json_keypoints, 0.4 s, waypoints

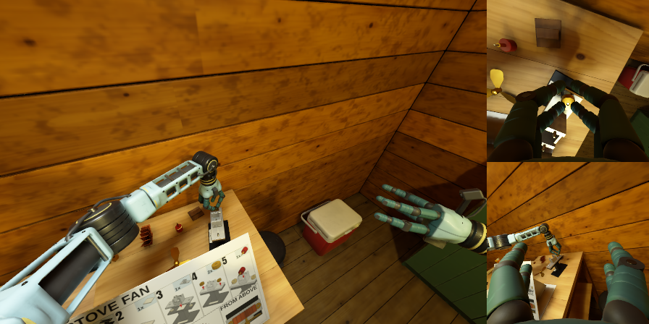R 435 -328 371, 60 80 -7, 73 -58 -37, 112, tips 19 -66 131, 19 66 131, -19 66 131, -19 -66 131. L 583 164 130, 0 0 -100, 72 -70 1, 6, tips 19 11 132, 19 -11 131, -19 -11 131, -19 12 131. Base. Camera 135 4 714, 78 5 -62, 7 -100 0
{"right": {"points": [363.8, -424.5, 378.7, 387.2, -290.5, 394.7, 483.4, -366.3, 346.3], "thumb": [18.6, -65.8, 131.2], "index": [18.6, 65.7, 131.2], "middle": [-18.6, 65.7, 131.2], "ring": [-18.6, -65.7, 131.2]}, "left": {"points": [582.8, 164.7, 249.6, 592.3, 155.2, 129.7, 573.8, 173.1, 129.5], "thumb": [19.0, 11.2, 131.6], "index": [18.6, -10.7, 131.3], "middle": [-18.6, -11.3, 130.7], "ring": [-18.6, 11.9, 130.8]}, "base": [0.0, 0.0, 0.000]}

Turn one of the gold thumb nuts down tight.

{"right": {"points": [365.9, -424.5, 378.1, 389.4, -290.5, 394.0, 485.5, -366.4, 345.6]}, "left": {"points": [586.6, 153.5, 237.1, 590.2, 140.9, 117.1, 584.7, 166.1, 117.1], "thumb": [18.9, 11.5, 131.5], "index": [18.6, -11.0, 131.4], "middle": [-18.6, -11.8, 131.7], "ring": [-18.6, 10.8, 131.2]}, "base": [0.1, 0.0, 0.000]}
